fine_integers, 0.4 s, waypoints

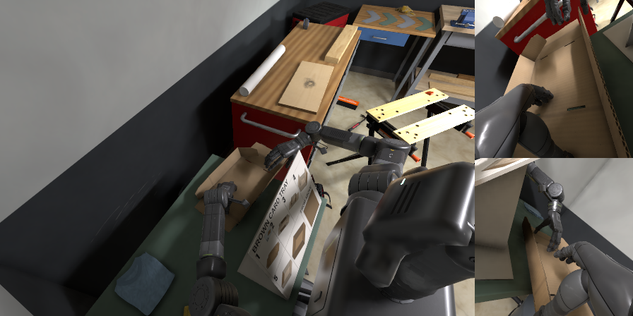R 310 -463 869, 26 36 -90, 53 73 44, 96, tips 15 -12 123, 21 104 125, 4 106 125, -12 107 121, -28 103 103. L 440 -239 815, 1 -3 -100, -23 97 -3, 96, tips 15 11 122, 21 -105 124, 4 -106 125, -12 -106 122, -28 -105 102. Base. Camera 167 184 1689, 31 -57 -76, -89 -46 -2
30950,-46319,86862,9039,27834,6502,9600,1519,-1246,12280,2109,10385,12486,435,10634,12541,-1230,10667,12114,-2760,10342,10273,43984,-23920,81517,-3584,31122,-486,9600,1501,1105,12206,2105,-10549,12385,391,-10635,12547,-1247,-10649,12183,-2828,-10452,10214,0,0,0

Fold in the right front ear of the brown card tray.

33301,-47232,87433,9557,27928,5940,9600,1551,-1200,12277,2121,10577,12472,439,10652,12539,-1225,10676,12113,-2785,10459,10165,43924,-23485,80062,-3780,31192,-197,8691,1829,798,12299,2112,-10554,12383,204,-10243,12713,-1237,-10629,12180,-2776,-10500,10166,0,-2,2
